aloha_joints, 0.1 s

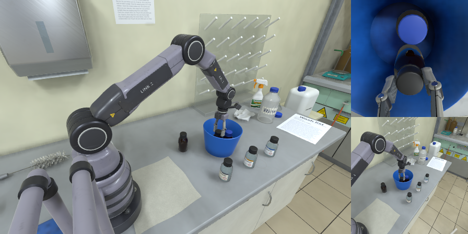R joints -5 57 81 0 43 -3, 527 50 127, 0 1 -100, 14 -99 -1, 33. Camera 24 -421 591, 42 75 -51, 87 -49 0
[-0.093, 0.991, 1.408, 0.008, 0.744, -0.054, 0.36]

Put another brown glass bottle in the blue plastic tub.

[-0.093, 1.018, 1.405, 0.008, 0.719, -0.054, 0.00]
